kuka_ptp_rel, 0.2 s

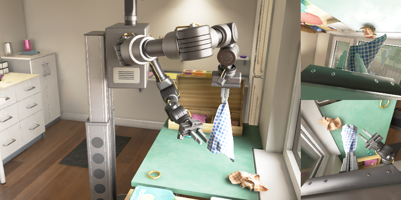R joints 108 55 -98 121 -73 16 82, 464 -278 365, 6 29 -96, -98 21 0, 2. L joints 29 3 -90 93 19 -29 28, 394 -224 149, 49 -82 -29, 86 52 0, 24. Torso joints 802. Base. Camera 209 -1473 742, -4 95 -31, 100 4 1

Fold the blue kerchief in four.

R: PTP_REL {A1 0.00, A2 -0.07, A3 0.00, A4 -0.01, A5 0.00, A6 -0.01, A7 0.06}
R: GRIP(3.3)
L: PTP_REL {A1 -0.54, A2 -2.09, A3 0.06, A4 -3.24, A5 1.00, A6 1.57, A7 -0.57}
